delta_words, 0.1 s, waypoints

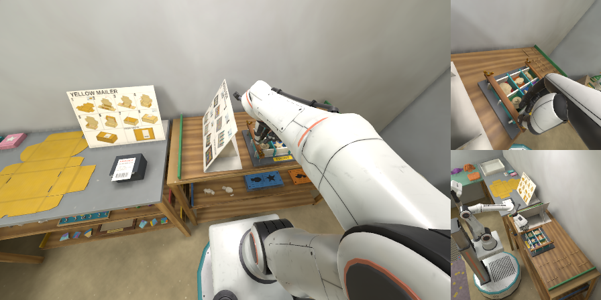R 166 498 480, -11 99 3, 83 8 56, 13, tips 21 49 177, 33 84 178, 8 83 178, -14 57 94, -30 55 85. Base. Camera 652, 0 76 64, 100 0 0

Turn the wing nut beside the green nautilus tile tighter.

R right 4 down 11 near 29 tipnear 1 close 1t500500500i500500500m500500500r500501498l500500499 B500500500
